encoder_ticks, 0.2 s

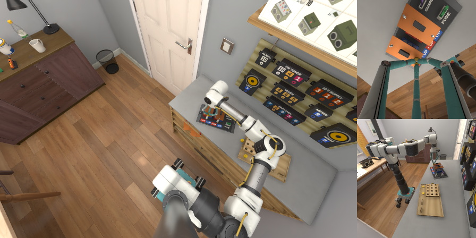R joints 88 3 -90 89 86 -90 -115, 544 154 109, 0 0 -100, -94 -35 0, 8, tips 0 -11 199, 9 5 199, -9 6 199. Torso joints 363. Base. Camera 51 35 1045, 31 26 -92, 63 -77 0
3050,2085,1022,3057,3030,1029,738,8,0,-11,199,9,5,199,-9,6,199,363,0,0,2048

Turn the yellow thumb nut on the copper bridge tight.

3058,2086,1012,3058,3038,1037,290,8,0,-10,200,9,5,199,-9,6,199,363,0,0,2048
